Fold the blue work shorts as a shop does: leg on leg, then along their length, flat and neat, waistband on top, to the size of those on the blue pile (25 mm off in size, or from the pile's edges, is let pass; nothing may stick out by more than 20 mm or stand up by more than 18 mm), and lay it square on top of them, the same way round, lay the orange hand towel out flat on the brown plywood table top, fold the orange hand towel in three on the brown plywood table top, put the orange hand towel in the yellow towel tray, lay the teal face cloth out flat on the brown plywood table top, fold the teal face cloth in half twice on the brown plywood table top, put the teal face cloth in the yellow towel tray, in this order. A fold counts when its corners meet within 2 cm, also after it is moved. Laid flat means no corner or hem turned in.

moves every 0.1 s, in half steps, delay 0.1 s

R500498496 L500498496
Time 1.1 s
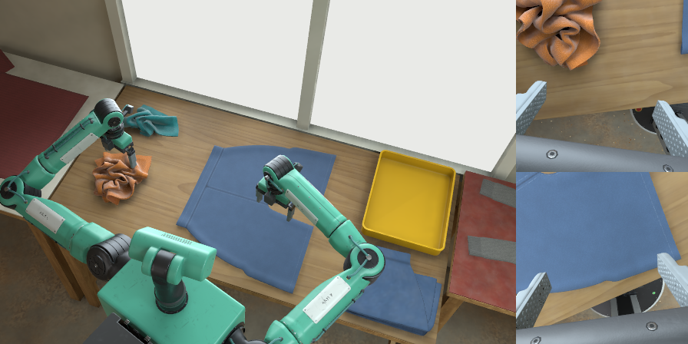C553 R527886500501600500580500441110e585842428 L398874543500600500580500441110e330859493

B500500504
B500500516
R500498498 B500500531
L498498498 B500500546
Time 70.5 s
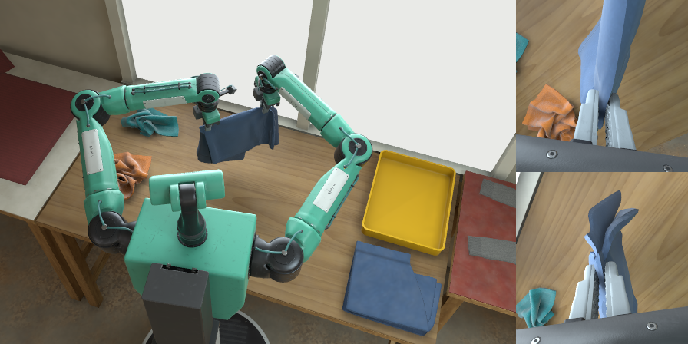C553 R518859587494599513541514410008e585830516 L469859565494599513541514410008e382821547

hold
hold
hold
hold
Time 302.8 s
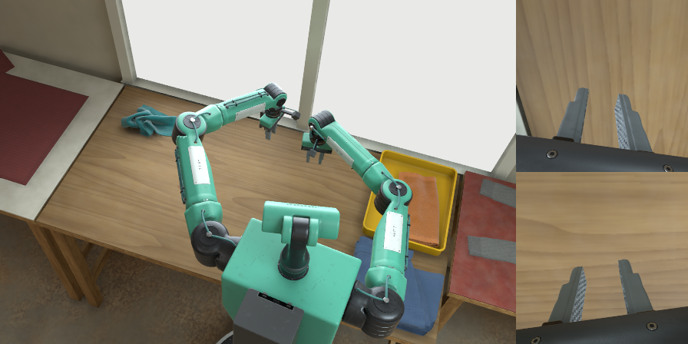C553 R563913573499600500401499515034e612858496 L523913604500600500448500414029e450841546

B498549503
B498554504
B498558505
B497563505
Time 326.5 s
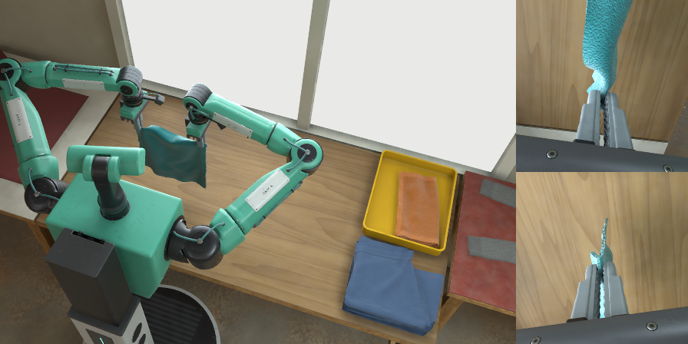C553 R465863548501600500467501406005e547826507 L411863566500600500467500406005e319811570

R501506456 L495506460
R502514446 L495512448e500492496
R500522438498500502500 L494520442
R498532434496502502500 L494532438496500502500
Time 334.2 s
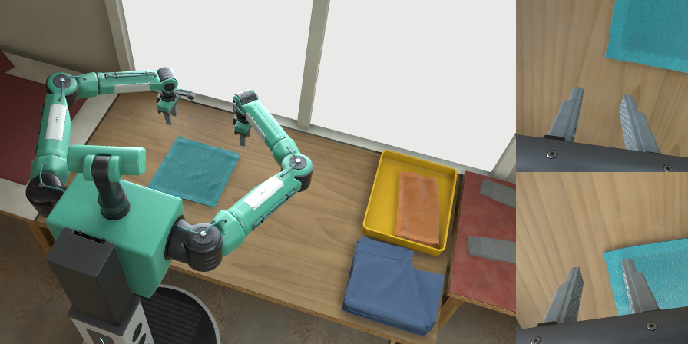C553 R501917599500600500466500406041e543856515 L429916624500600500467500406039e347840585

R494498498500512500500 L495496478500490500500
R490498500502516500497 L493494470500484500500
R486498502502524500500 L491494458500478500500
R482498503500530498500 L491494450500472500500e484488496
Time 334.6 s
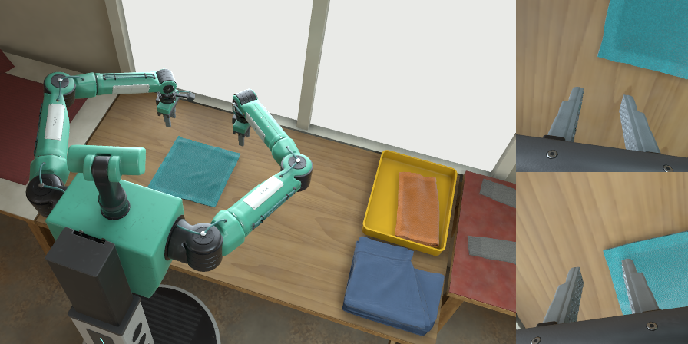C553 R500917600500600500457500410038e542856516 L428916619500600500476500403039e344839584

R480498505500532498500e482496517 L492496446500472500500e488484496
R478498505500532500500 L494496446500470500497
R478496505500532500500 L494496446500470500497
R478498503500530500497 L496496446500470500500
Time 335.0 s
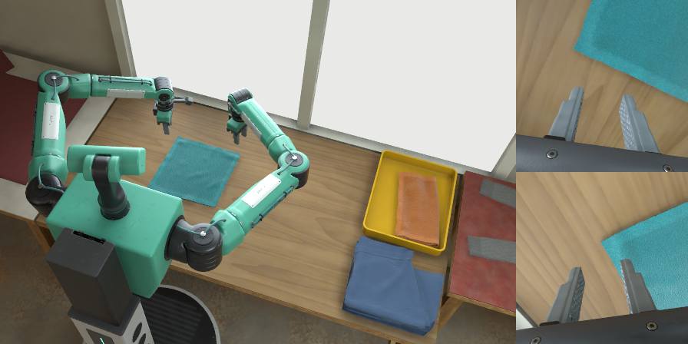C553 R496917601500600500437500422038e540856519 L427916608500600501498501400036e340836583

R478498503500530500500 L498496446500472500500
R478498503500532500500 L500498446498472500500
R476498505500532500500 L502498446498470500500
R476498505500532500500 L503498448500470500500e506492500
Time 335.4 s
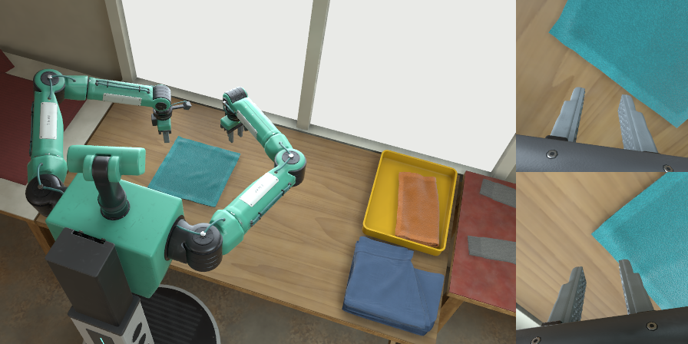C553 R491916602501600500421500439035e537856521 L427915597500600500519500402036e339834583

R476498505500532500500 L503498448500470500500e508490500
R476498505502530500500 L503498448500470500497e506492500
R474500505502530500500 L505500448500470500500e508494500
R472500503500532500497 L507500448500470500500
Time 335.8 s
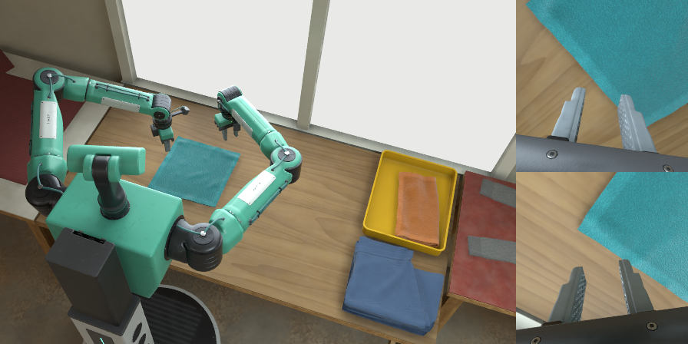C553 R486917604500600500409500458035e534856523 L428915586500600500541500409033e340832582

R472502503500532500500 L509502448500468500500
R472504505500530500500 L511504448500468500500
R472506505500530498500 L515506448500468500500
R472506505500532498500 L517508448500468500500
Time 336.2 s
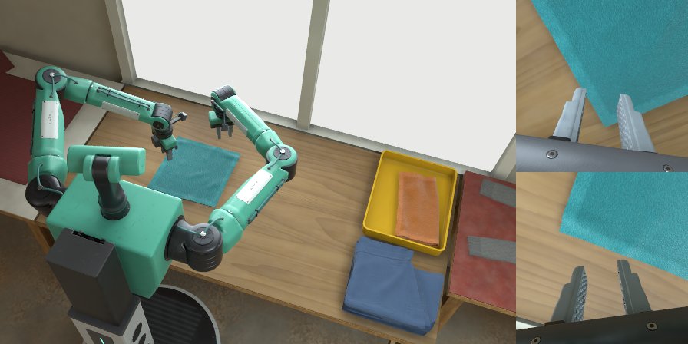C553 R480918605500600500402500481032e530857526 L430916576500600500561500421033e343831583

R470506503500530500500 L516510446500470500500
R468508503500530500500 L518510445500470500500e536498503
R466508505500532500500 L520510445500468500500
R468510505500532500500 L523512447500468500500
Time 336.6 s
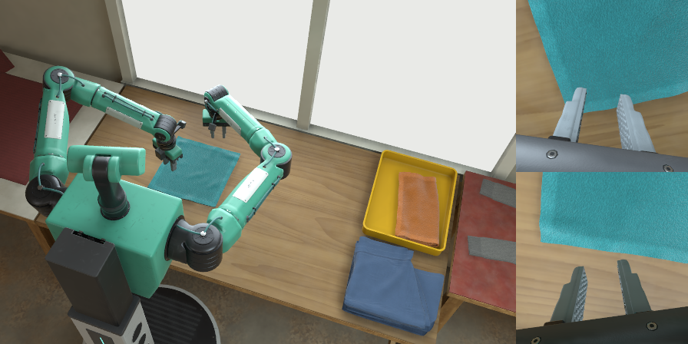C553 R473920606501600499400501504032e525858529 L434919565500600501577501436033e351831583

R468512505500530500500 L523516447500468500500
R468512503502530500500 L525516449500470500497
R470510503502526500500 L523512455500474498500
R476506503500520500500 L519508463500480498500
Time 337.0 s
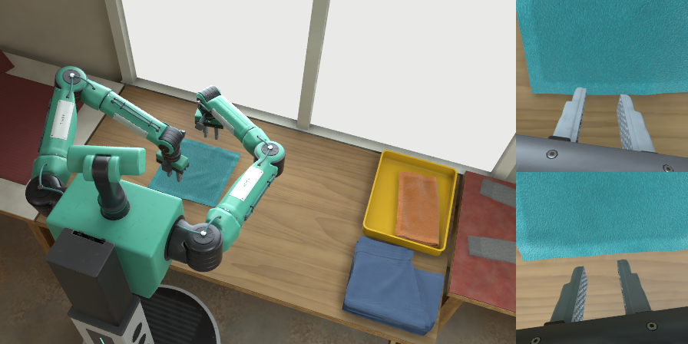C553 R467922607500600500403500526032e520860531 L439922554499600500590501456030e360833584

R484504500500514500500 L511506476500486500500
R490502500500508500500 L506504486498490500500
R496500498500504500500 L504500492
hold
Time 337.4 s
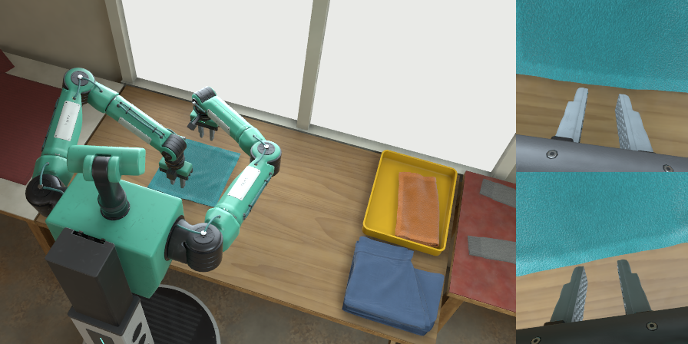C553 R464924608500600499406500535032e518861532 L442924550500600500594500465030e363834584

hold
hold
R500502500 L500504498
R500508500 L502510498
R498518500 L504518500502500500500e512506500
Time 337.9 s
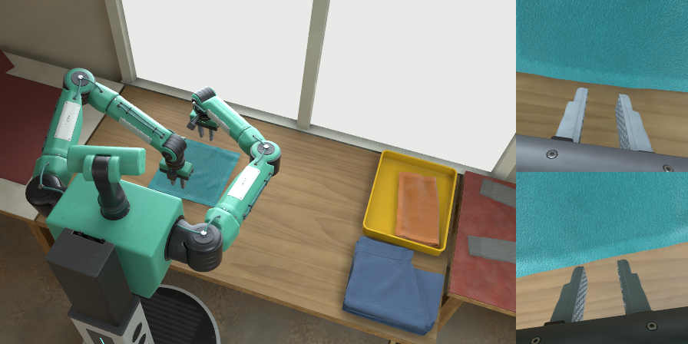C553 R464924608500600499406500535032e518861532 L442924550500600500594500465030e363835584

R498526500 L506526500
R498538500502500500500 L504538500
R498546500 L504548500
R498544498 L502544498
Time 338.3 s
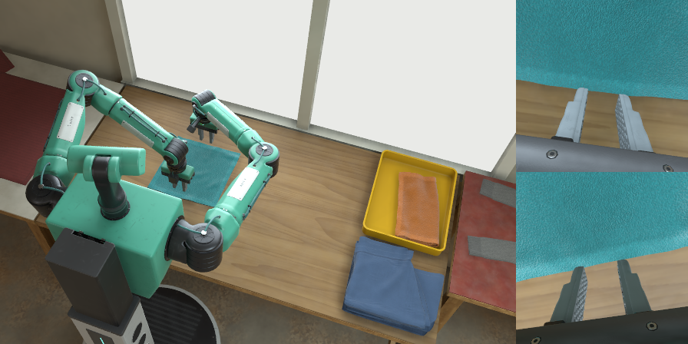C553 R463931608500600500406500535032e517866532 L443931550500600500594500465030e366839584

R500534498 L500534498
R500522498 L500522498
R500512498 L500512498
L500506498
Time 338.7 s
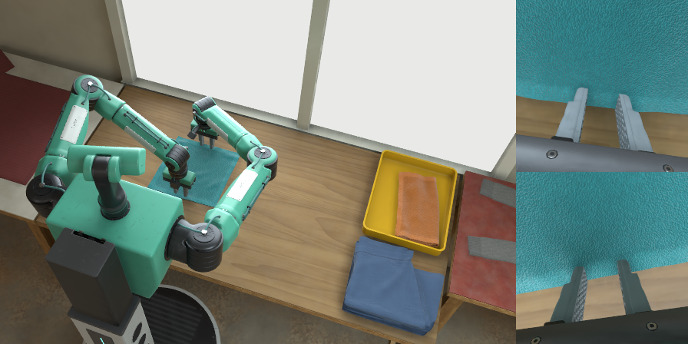C553 R463938609500600500406500535032e516868532 L443938550500600500594500465030e368843585

hold
hold
hold
R498500498
R500502498 L498502498
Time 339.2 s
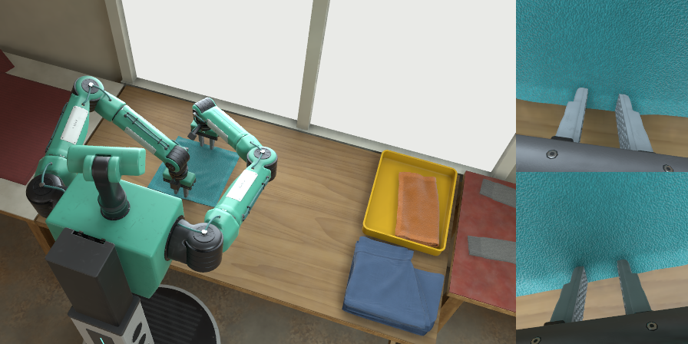C553 R463938609500600500406500535032e516869532 L443939550500600500594500465030e368843585

R500504498 L498504498
R500504498500500500497 L500504498
R498504496500500500496 L500504498
R500504496500500500509 L500504498
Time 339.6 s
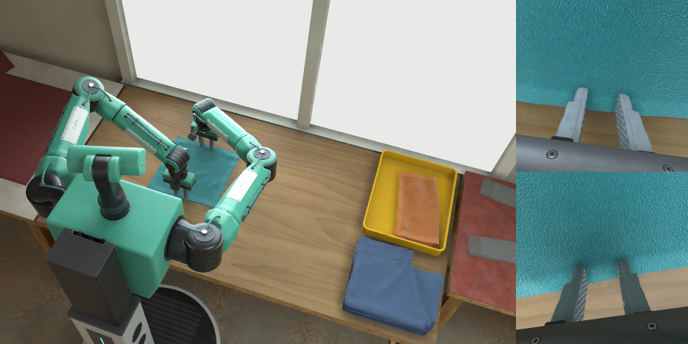C553 R463939609500600500406500535028e516869532 L443940550500600500594500465030e368844585

R500504498 L500504498
L500504498
L500504498
R500504498
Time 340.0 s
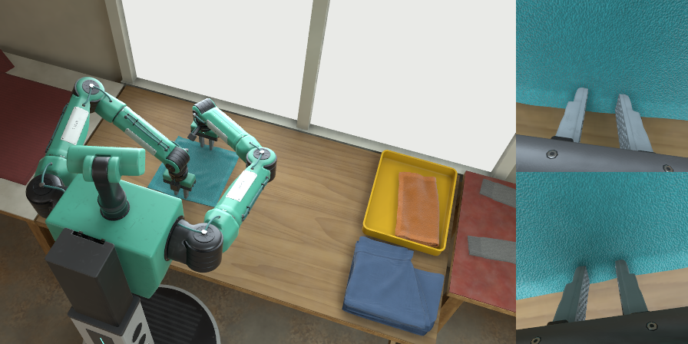C553 R463940609500600500406500535028e516869532 L443940550500600501594500465030e368844585

R500504498500500500497 L500504498500500500496
hold
hold
hold
R500504496500500500496 L498504498500500500495
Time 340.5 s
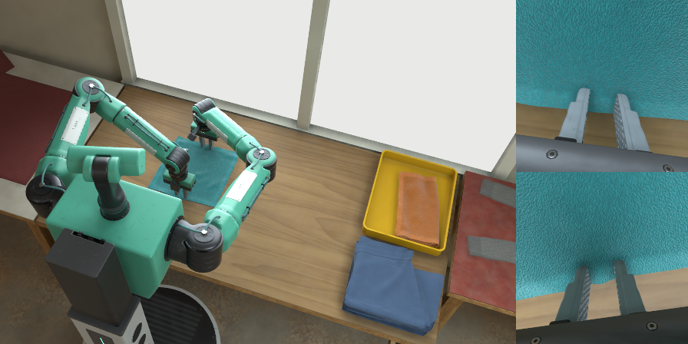C553 R463940609500600500406500535025e516869532 L443940550500600501594500465026e368844585

hold
hold
hold
R500504498500500500496 L498502500500500500496
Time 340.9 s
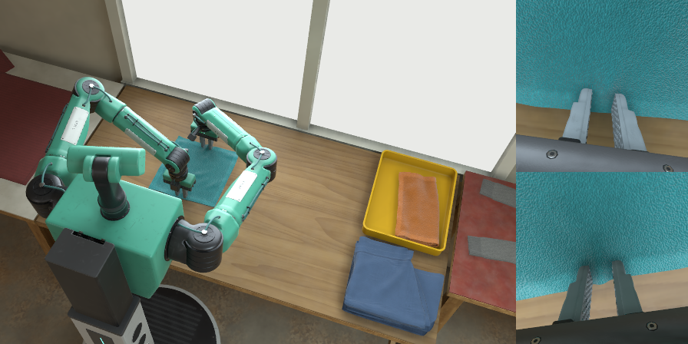C553 R463940609500600501406500535021e516869532 L443940550500600501594500465021e368844585

hold
R502504498500500500497 L500504498
hold
R500504498500500500497 L500504498500500502495
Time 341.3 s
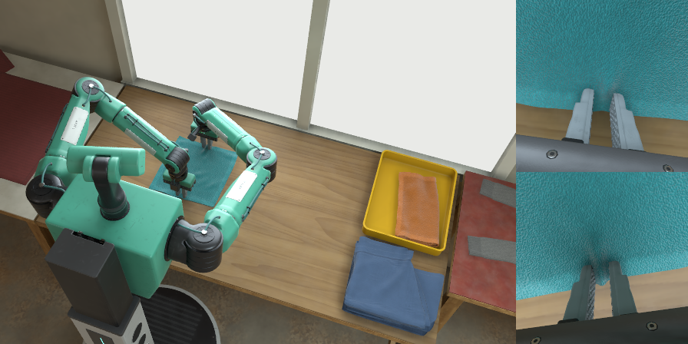C553 R463940609500600501406500535015e516869532 L443940550500600501594500465018e368844585

hold
hold
hold
R500504498498500498494 L498504498500500500493
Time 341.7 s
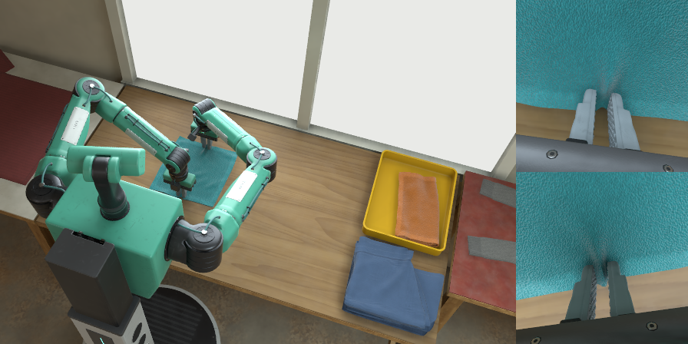C553 R463940609500600501406500535013e516869532 L443940550500600501594501465013e368844585

R500504498498500498494 L498504498500500500493
R500504498500500500500
hold
hold
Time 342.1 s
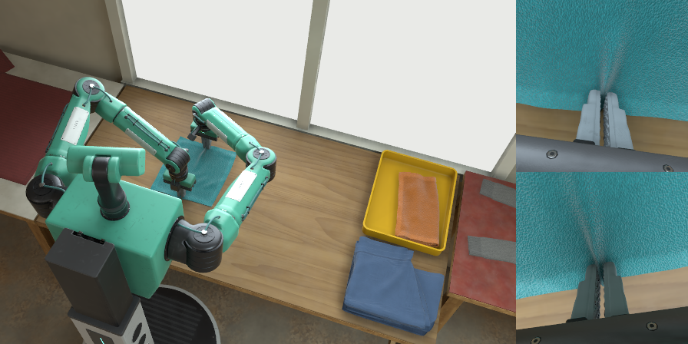C553 R463940609500600500406500535005e516869532 L443940550500600501594501465005e368844585

hold
hold
hold
hold
hold
hold
hold
hold
hold
hold
hold
hold
hold
hold
hold
hold
hold
hold
hold
R500506498
hold
R500504498
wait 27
R500500498 L498500498
R500492498 L498492498
R500480498 L500478498498500500500
R500464498500498500500 L500462498
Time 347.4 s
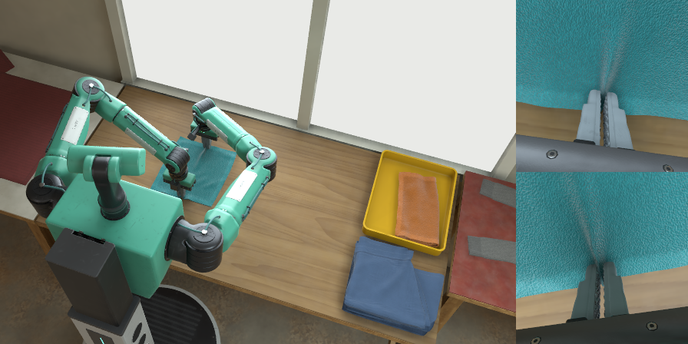C553 R463938609500600500406500535005e516868532 L443938550500600500594500465005e367843585

R500448496 L498446498500498498500
R498436498 L498436498
R498432500 L498432500500498500500e486458496
R496432500 L498434500e490456494
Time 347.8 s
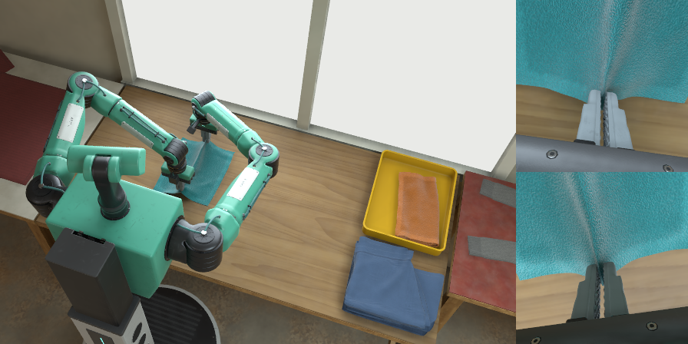C553 R463926609500600500406500534005e517862533 L443926550501600500594499466005e364836584

R496432500 L496432500
R494430500 L494432500
R492430500 L490432500
R490434500 L490434500
